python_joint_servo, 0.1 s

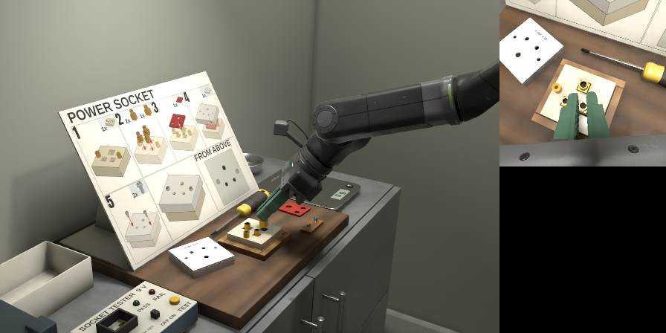R joints -24 35 73 24 37 143, 661 263 88, 44 46 -77, 72 -69 0, 8. Torso joints 263. Camera -58 892 550, 72 -59 -36, -63 -78 1
arm.servo_j([-0.421, 0.606, 1.280, 0.415, 0.639, 2.502])
arm.gripper.move(0.008)
torso.move(0.263)

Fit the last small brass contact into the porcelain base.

arm.servo_j([-0.426, 0.604, 1.291, 0.400, 0.617, 2.517])
arm.gripper.move(0.000)
